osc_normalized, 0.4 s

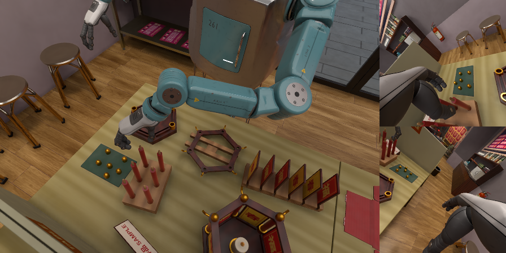R 400 -380 1035, 0 0 -100, 100 0 0, 96, tips 15 -12 123, 24 105 124, 6 106 125. L 602 60 987, 0 0 -100, -85 53 0, 48, tips 15 -15 124, 24 -78 125, 7 -78 125. Base. Camera 762 377 1500, -47 -38 -80, -66 75 3

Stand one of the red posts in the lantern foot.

[0.000, 0.000, 0.000, 0.000, 0.000, 0.000, -1.00, 0.000, 0.000, 0.000, 0.000, 0.000, 0.000, 0.000, 0.000, 0.000, 0.012, 0.002, -0.044, 0.000, 0.000, 0.000, 0.16, -0.001, -0.040, 0.000, 0.000, 0.029, 0.000, 0.000, 0.032, 0.000, 0.000, 0.000, 0.000]
